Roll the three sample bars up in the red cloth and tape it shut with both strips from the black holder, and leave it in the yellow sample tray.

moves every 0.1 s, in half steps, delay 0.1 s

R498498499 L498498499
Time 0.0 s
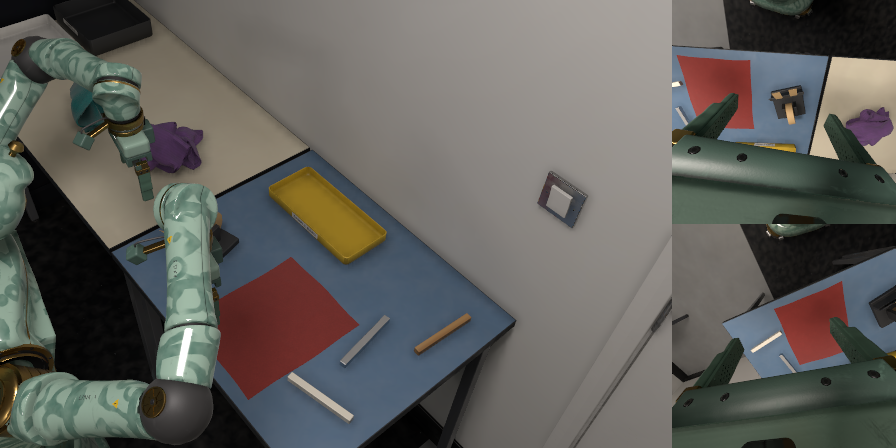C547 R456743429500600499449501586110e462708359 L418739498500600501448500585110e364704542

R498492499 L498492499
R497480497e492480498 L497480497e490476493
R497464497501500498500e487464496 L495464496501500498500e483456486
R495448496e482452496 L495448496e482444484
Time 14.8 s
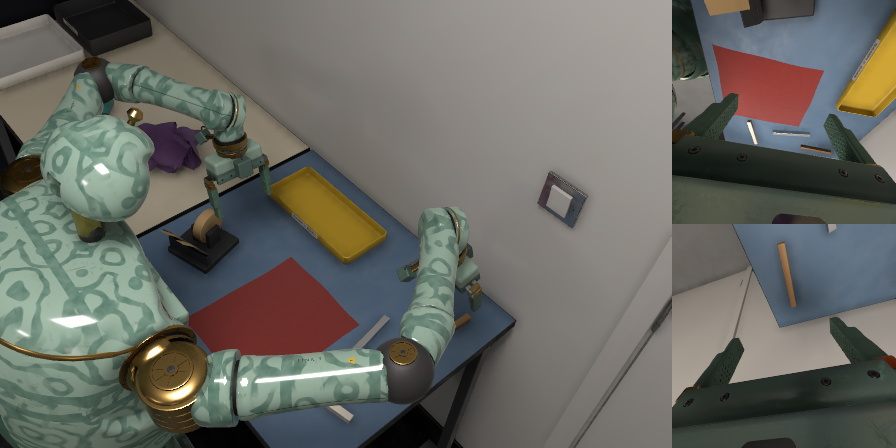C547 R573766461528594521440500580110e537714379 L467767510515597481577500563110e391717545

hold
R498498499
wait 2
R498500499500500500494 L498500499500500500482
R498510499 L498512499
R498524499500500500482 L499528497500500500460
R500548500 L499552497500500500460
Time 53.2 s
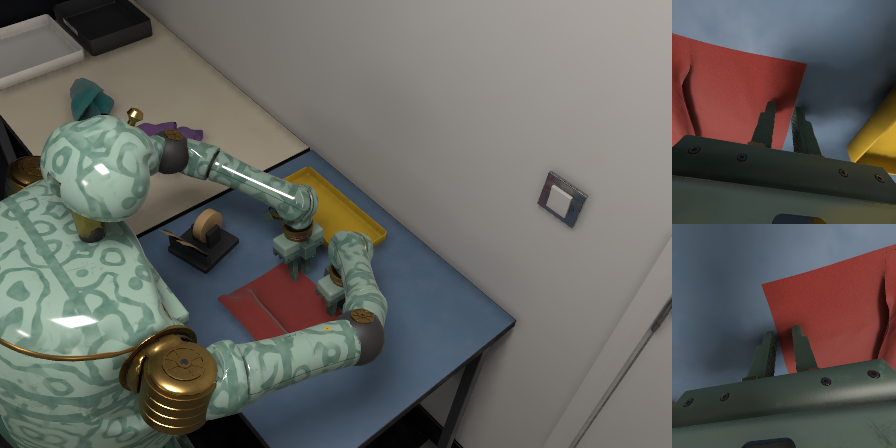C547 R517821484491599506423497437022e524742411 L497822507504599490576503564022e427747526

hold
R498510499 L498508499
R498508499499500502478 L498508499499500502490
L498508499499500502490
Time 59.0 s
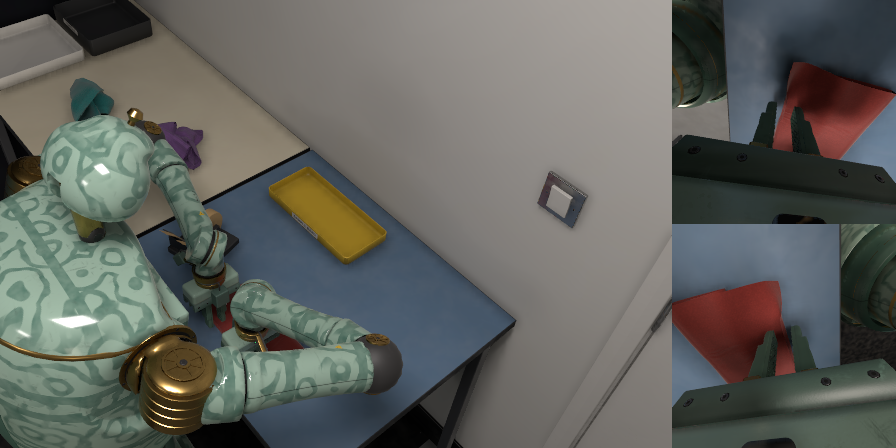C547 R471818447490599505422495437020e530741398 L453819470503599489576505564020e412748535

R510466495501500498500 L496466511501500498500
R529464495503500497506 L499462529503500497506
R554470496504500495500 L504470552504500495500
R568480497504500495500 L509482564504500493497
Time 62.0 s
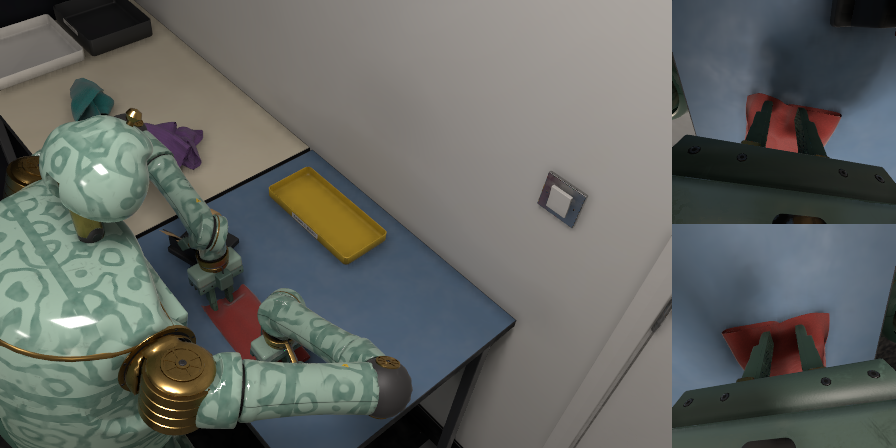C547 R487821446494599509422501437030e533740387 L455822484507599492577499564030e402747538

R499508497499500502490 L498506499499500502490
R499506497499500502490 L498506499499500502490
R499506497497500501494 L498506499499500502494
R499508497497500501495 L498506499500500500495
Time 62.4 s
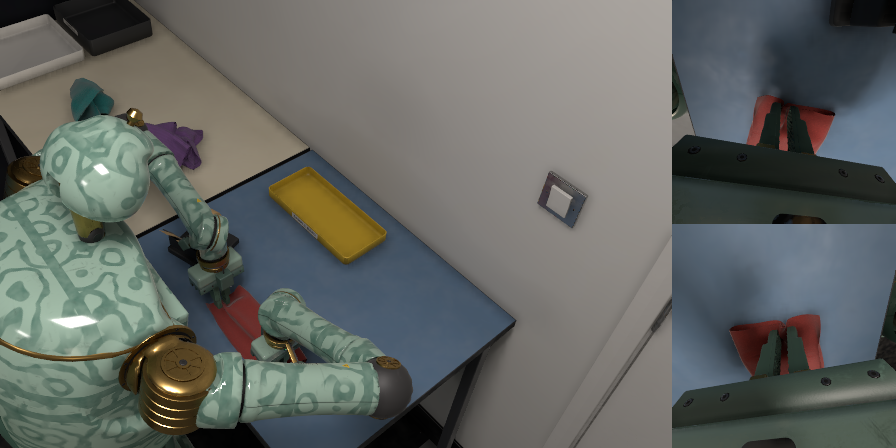C547 R487821446494599509422501437002e533740387 L455822485507599492577500564004e402747538

hold
R499506497
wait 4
R499508497
L498508499
hold
hold
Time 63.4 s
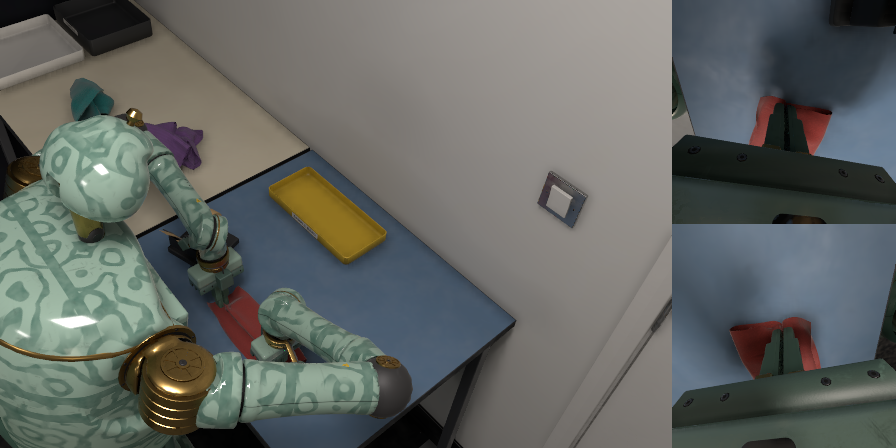C547 R487821446494599508422500437002e533740388 L455822485507599492577499564003e402747538

L498506499
hold
R499506497
hold
hold
R500508500
hold
L498508499
R499506497
hold
R501508498 L498506499
hold
hold
hold
L498508499
hold
hold
L498506499
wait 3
L498508499
hold
hold
L498506499
hold
hold
L498508499
hold
hold
L498506499
hold
hold
L498508499
hold
hold
R500492500 L498492499499500504500
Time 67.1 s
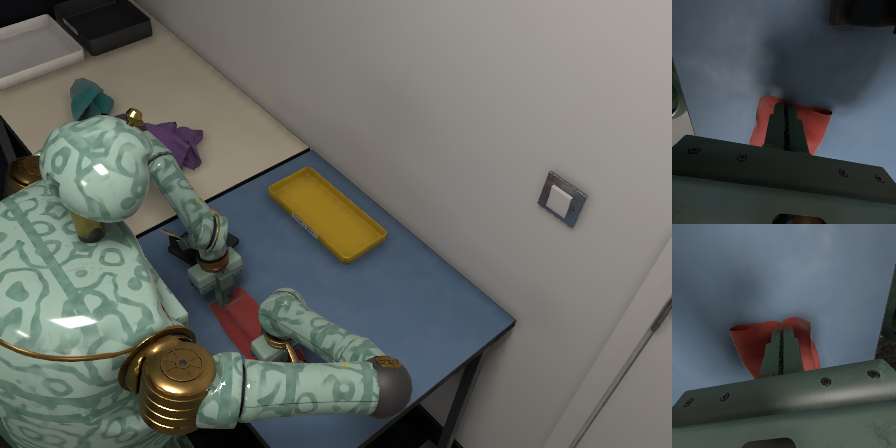C547 R487821446494599508422500437002e533740388 L455822485508599492577499564003e402747538

R500478500499500502500 L498476499497500503500
R501466503499500502500 L501462503497500501500
R500462500499500502500 L499460502497500501500
R502466501497500501500 L501466503499500504500
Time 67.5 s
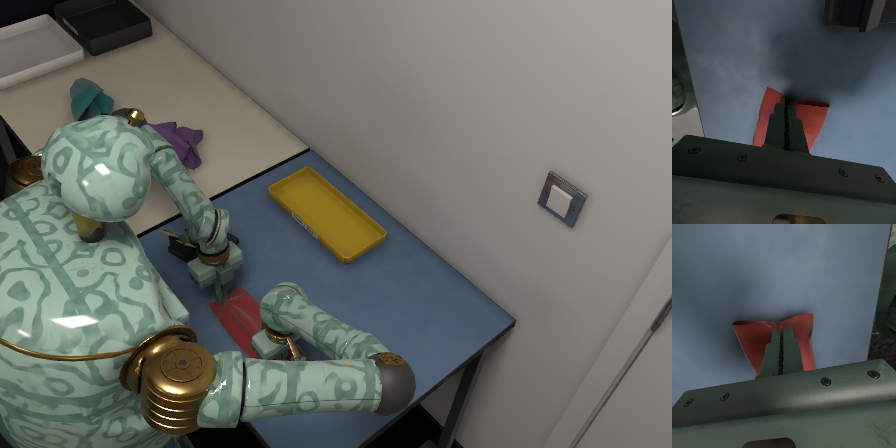C547 R487816446493599508423499437002e534738387 L455816485506599491577501564003e402744539

R502474501 L502472501499500504500
R500486500499500502500 L500484500
hold
hold
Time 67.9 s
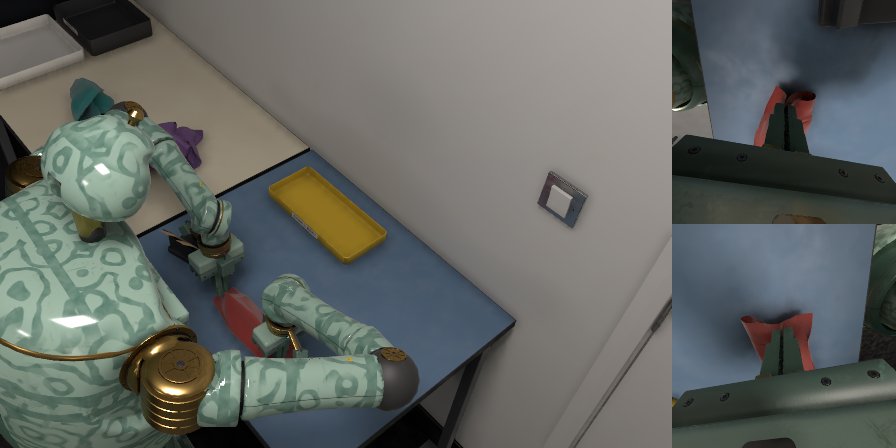C547 R487812446491599507422498437002e535734387 L455812485504599490576503564003e403740540

hold
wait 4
R500498500
hold
L500498500
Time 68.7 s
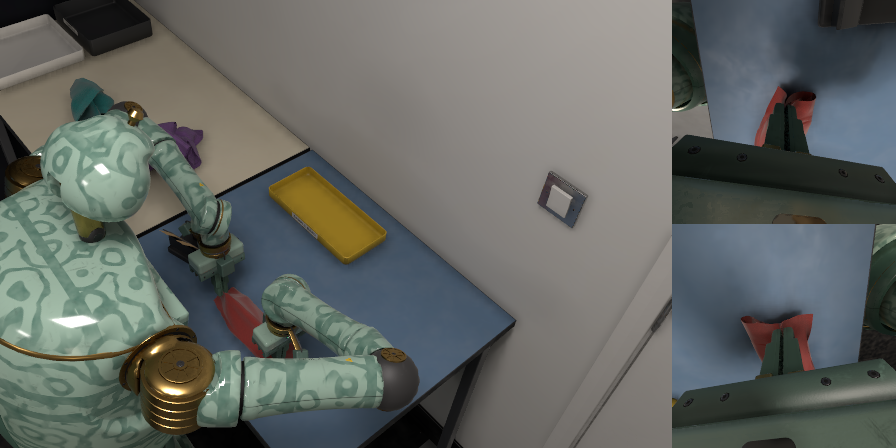C547 R487812446491599507422498437002e535734387 L455812485504599490576503564003e403740540

R502488501497500501500 L502488501497500501500
R506474502494500504500 L505474504497500503500
R510464507494500506500 L510464507494500506500
R513464511491500508500 L515464513491500508500
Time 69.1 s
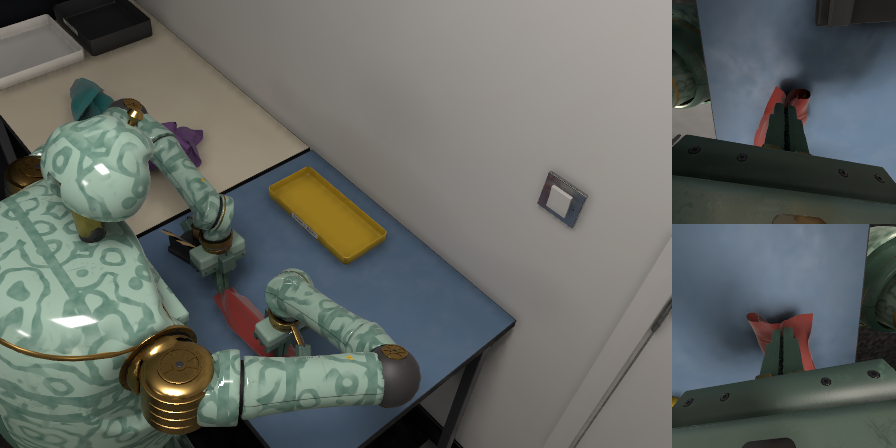C547 R488808447489599505423495437002e535732387 L456808486502599488576506564003e403738541

R526480519488500513500 L527482521490500512500
R537502529486500519500 L536504532486500517500
R543518535485500520500 L543518537484500518500
R545524537485500520500 L545524537484500518500
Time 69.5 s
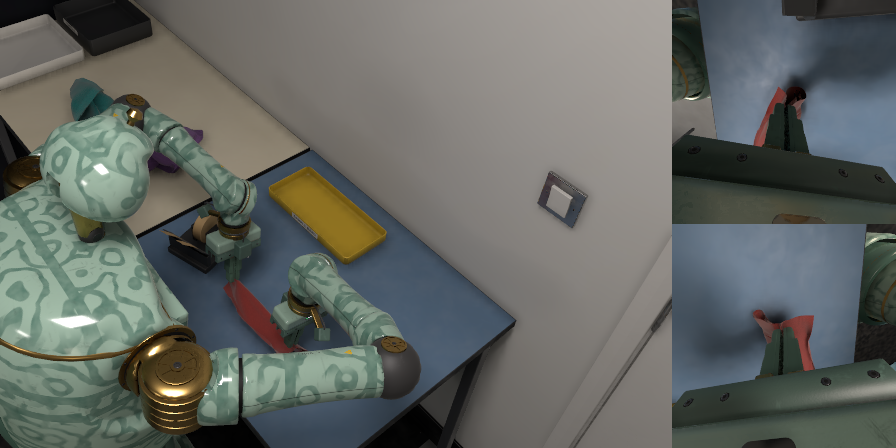C547 R495806452479598496424481438002e535729389 L462806491492598480575519563003e406735541

R543526535484500518500 L543526537484500518500
R542528532486500517500 L542528534486500517500
R538532531489502513500 L538532531489500513500
R535534528491502510500 L533534527493500510500
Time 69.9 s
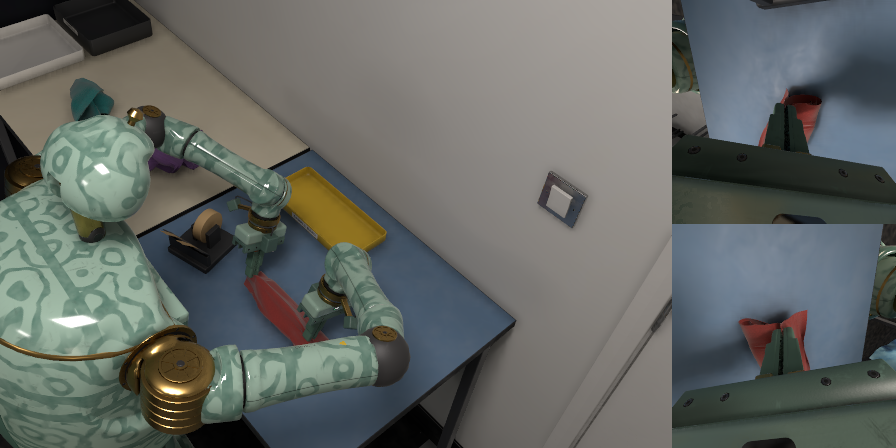C547 R504812459466593485428464441002e532734397 L471812498480593469572536560003e415739536

R529530522494500506500 L526530523494500506500
R524526518496500505500 L521526519496500505500
R516516509 L513516512
hold
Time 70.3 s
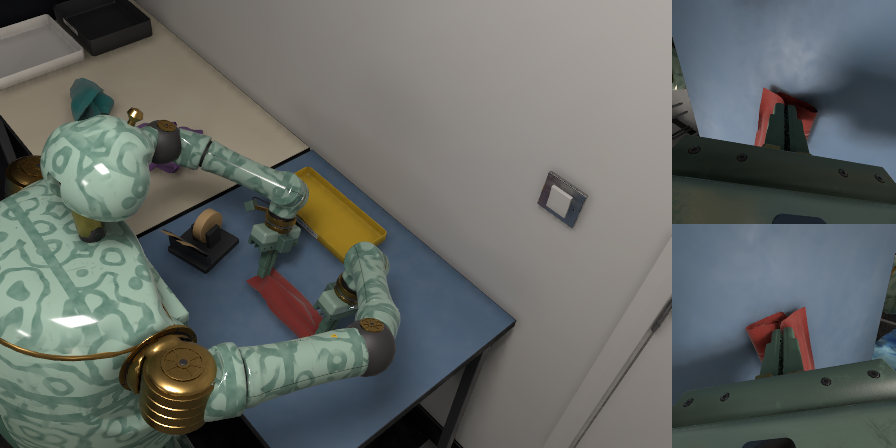C547 R509818464460590481430457443002e528740405 L477818503474590465569542558003e422744531

hold
hold
R500500500 L500500500
hold
R495498496 L497498497
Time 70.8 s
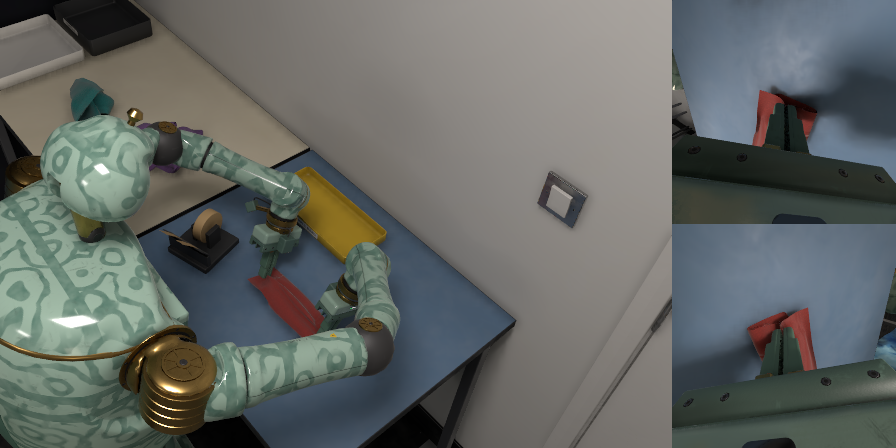C547 R510818464461590482430458443002e527741406 L477819503475590465570542558003e423744530

R487494489 L487494489
R478488483 L478488483
R470482476 L470482476
R465476472 L465476472
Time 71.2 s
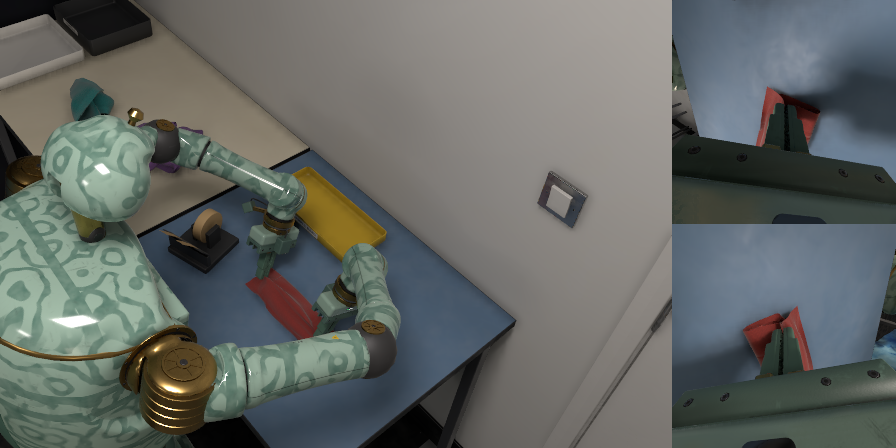C547 R507817462461590482429458443002e528740404 L475818501475590465570542559003e421744532

R463470471 L464468469
R463466471 L465464470
R463464471 L465462472
R463464471 L465464472
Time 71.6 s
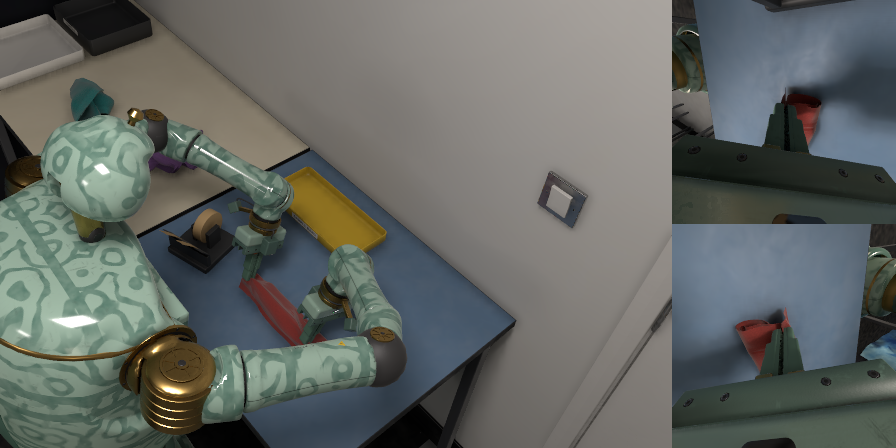C547 R500811456461590482429458443002e532736398 L467812495475591465570541559003e415740536

R465466470 L464466469
R467470473 L465470470
R474476477 L472476476
R480482485 L480482485499500502500
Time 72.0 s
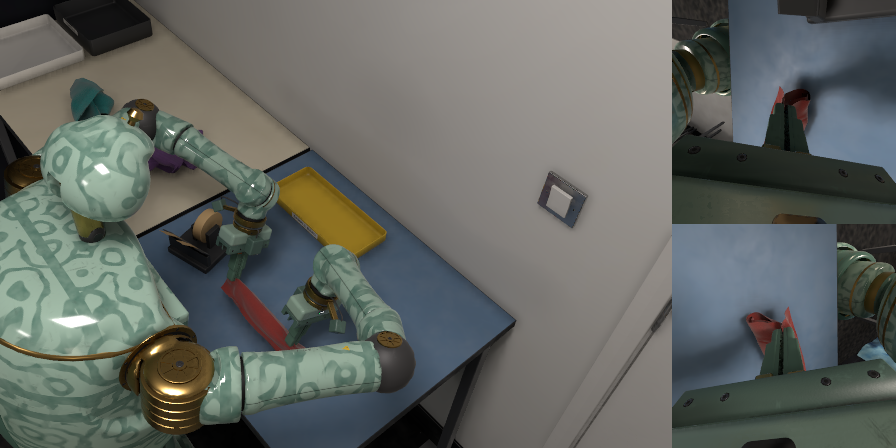C547 R493805450461590482429458443002e534732393 L460805489476591465570541559003e411736539

R490490493 L490490493
R497496497
hold
hold
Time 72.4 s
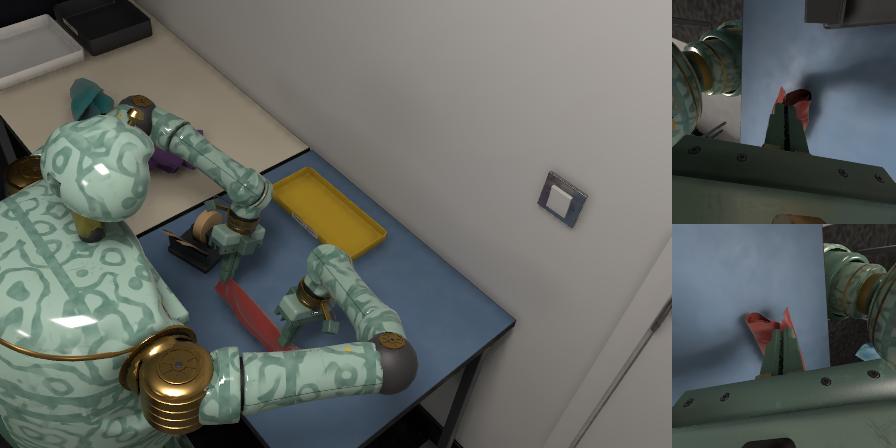C547 R490802448461590482429458443002e534730392 L458803487475590465569542559003e409735539

hold
hold
hold
hold
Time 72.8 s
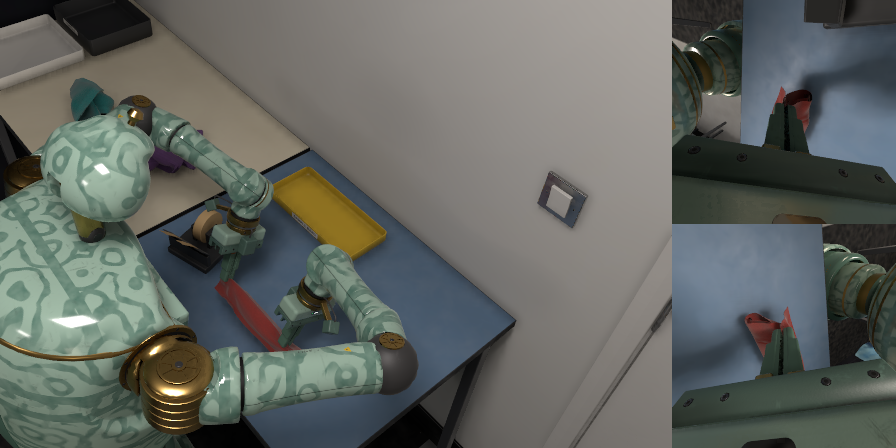C547 R490802448461590482430458443002e534730392 L458803487475590465569542559003e410735539

R505508504 L507508504
R513518511 L515518511
R525522521 L525522521
R533522527 L531520527
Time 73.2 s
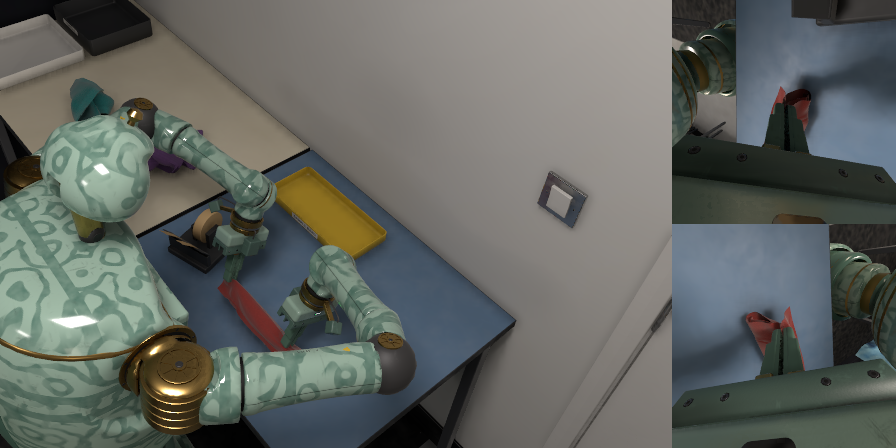C547 R492805450461590481430458443002e534732393 L460805489475590465569542559003e410736539

R538518531 L536518531498500499500
R541514530 L540514534
R540510532501498498500 L540510534
R540508532e488500530 L540508534
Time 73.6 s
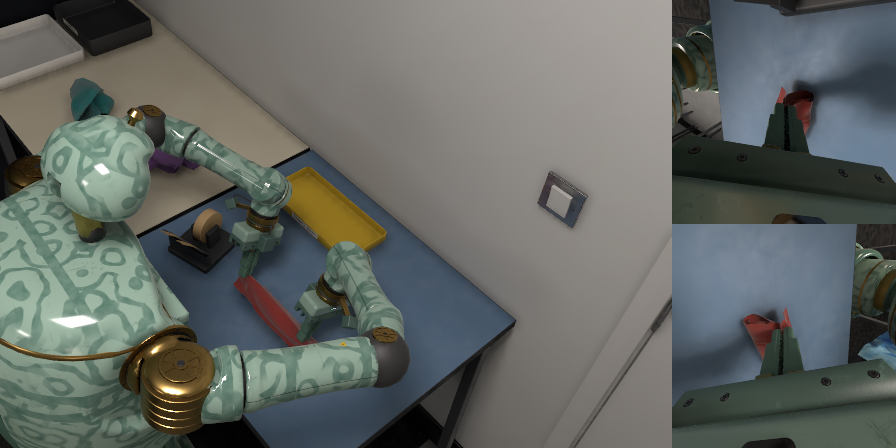C547 R500809457461590481430457443002e532735397 L468809496474590464569543558003e415739536

R540506532 L540506534
R540504532 L538504533
R535502528 L533504527
R526500523 L527502521
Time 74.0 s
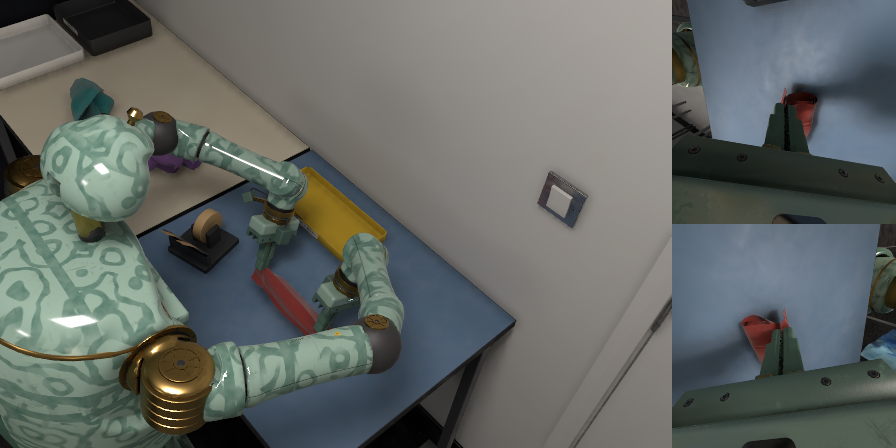C547 R509810463461590481430458442002e529736404 L476810503474590464569543558003e421740533

R513500511 L513500512
L503498503
R500498500
R500498500
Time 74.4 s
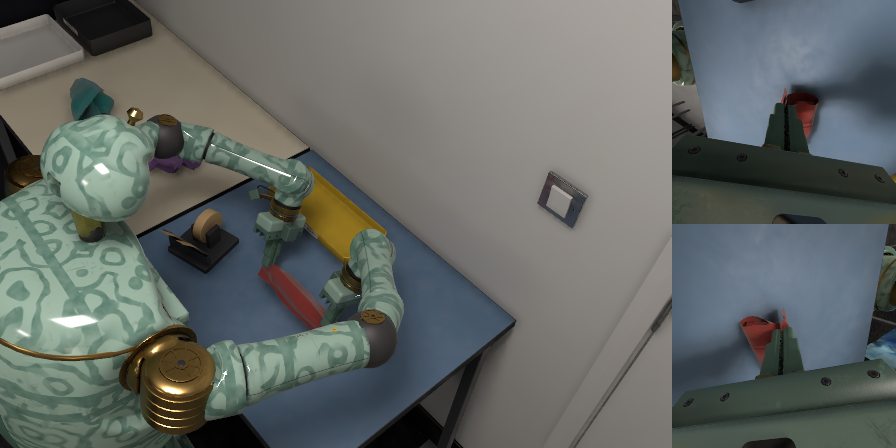C547 R511810466461590481430458442002e528736407 L479811505474590464569543558003e424740531

hold
hold
R495496496499502502500 L497494497499500502500
R490492493496502507500 L492490491494498504500
R481484486493504515500 L482484484487498508500
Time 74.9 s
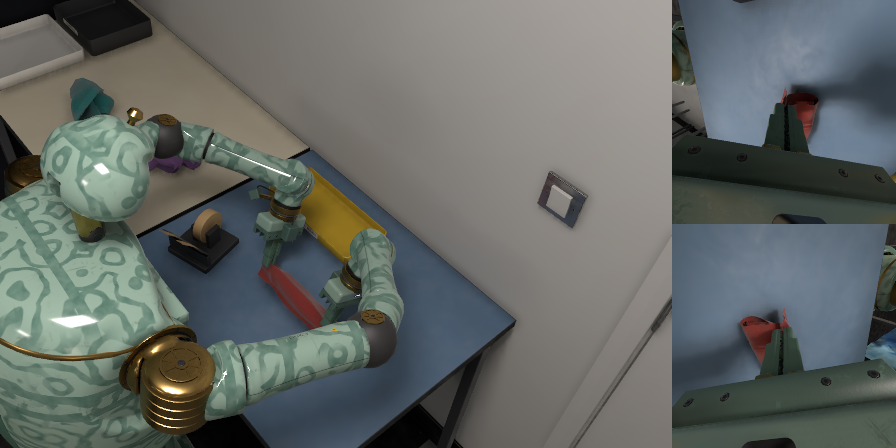C547 R511810466461590481430458443002e528736407 L479811505474590464569543558003e424740531

R471478478491504522500 L471478474479496512500
R461476471489506528500 L463476465476496515500
R456480467486508529500 L460480462473494519500
R453486464486508531500 L456484461472494521500
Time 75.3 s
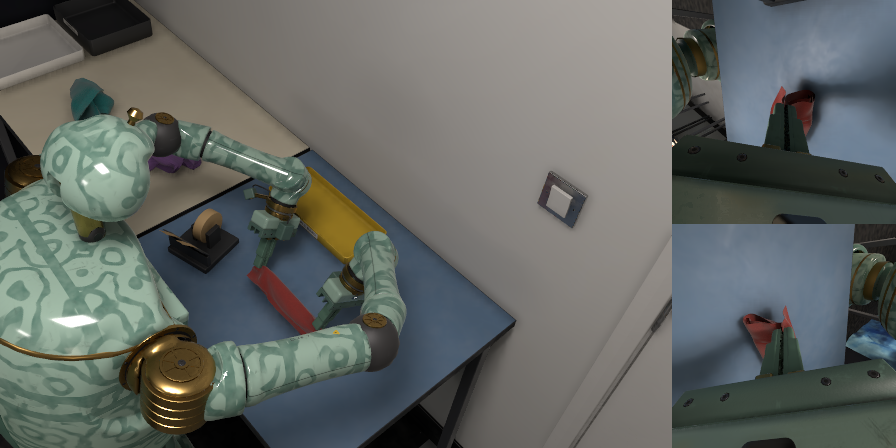C547 R506806462447582478435444448002e529737405 L473807500468582453563556554003e422740532

R451490463486506531500e502528480 L454490460472494522500
R451492463484506531500e499536477 L455492458472494521500
R451494463485506529500e494552473 L456494459475494519500e479530502
R461494471486506523500e488558471 L464492468480494517500e474542496
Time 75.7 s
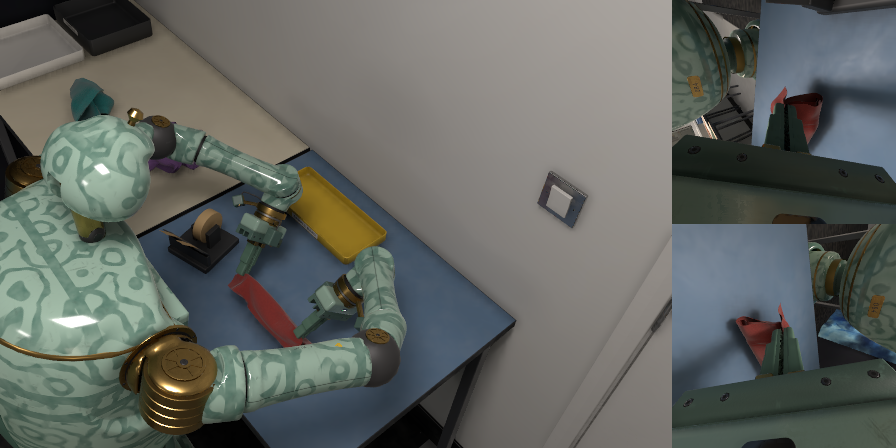C547 R496804454430566473447426458002e529742400 L464805491460566436551574544003e418743533

R473496479491504516500e486554477 L476496478486496512500e475550492
R487498489495502509500e490534486 L487498489492498506500e483536493
hold
hold
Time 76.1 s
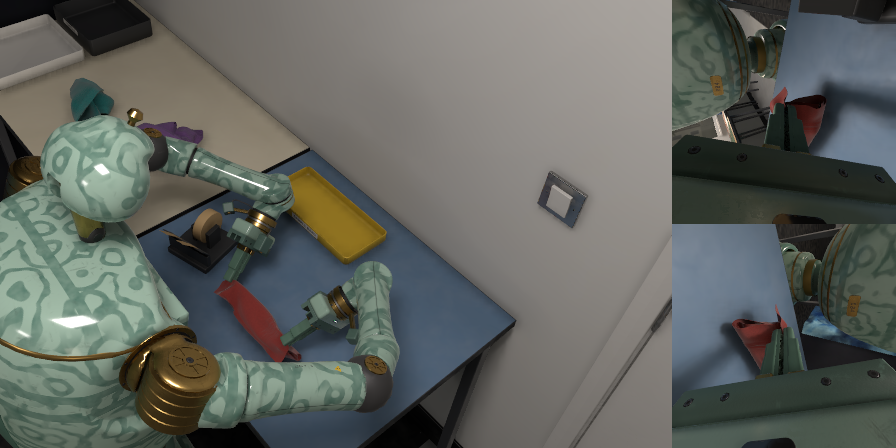C547 R490804449421554471456417465002e527752395 L459804486457555428543582537003e414752532

hold
hold
hold
hold
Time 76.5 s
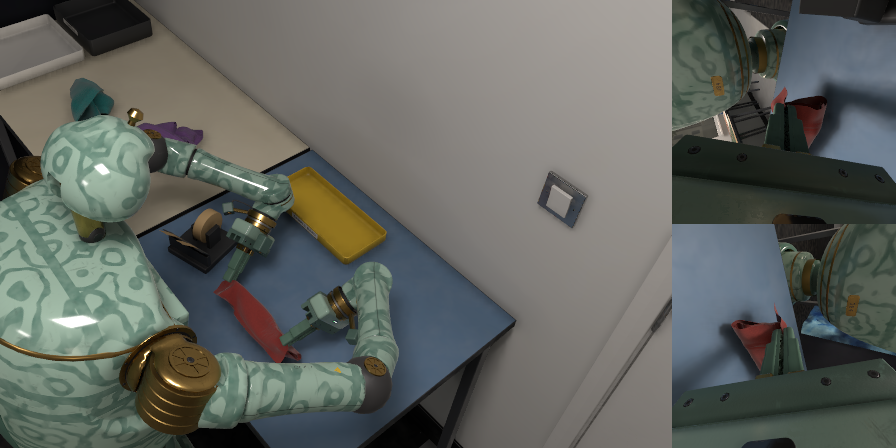C547 R490804450421554471456417465002e527752395 L459804486457554428543583537003e414752532

hold
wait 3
R499498497
hold
hold
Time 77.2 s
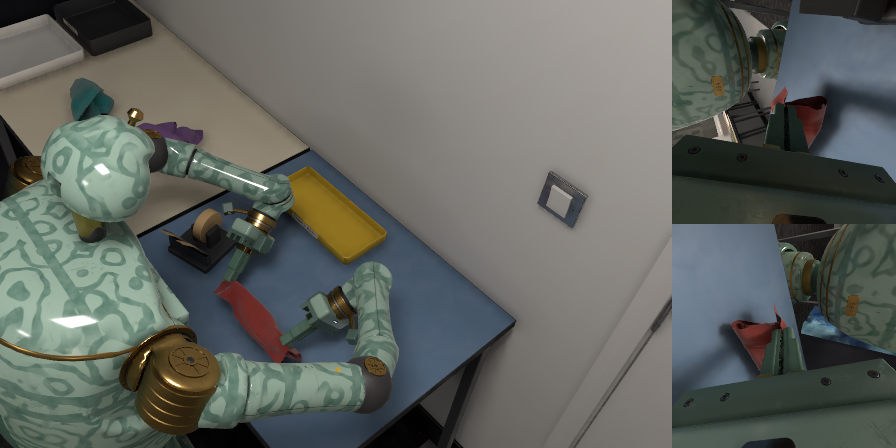C547 R490804449421554471456417465002e527752395 L459804486457554428543583537003e414752532

hold
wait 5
R545518537507498492500 L545518537507500492500
R592538573517496480500 L591538577516502482500
R605540584521492467500 L602542587527506475500
